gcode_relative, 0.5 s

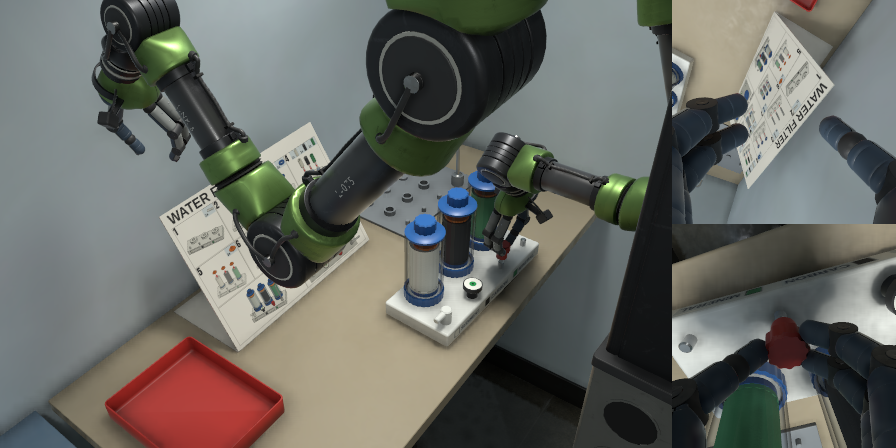R 277 -292 899, 9 7 -99, 15 99 8, 20, tips 0 -18 144, 12 19 146, -12 19 146. L 611 225 1258, 4 -21 -98, 90 43 -6, 49, tips 0 34 146, 12 -33 146, -12 -32 147. Base. Camera -221 696 1774, 56 -57 -60, -75 -66 -6

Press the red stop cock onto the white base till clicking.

T1 G91 G1 X0.1 Y-0.8 Z-20.2 A0.0 B0.0 C0.0 S4.6
T2 G91 G1 X0.0 Y0.0 Z0.0 A0.0 B0.0 C0.0 S49.8
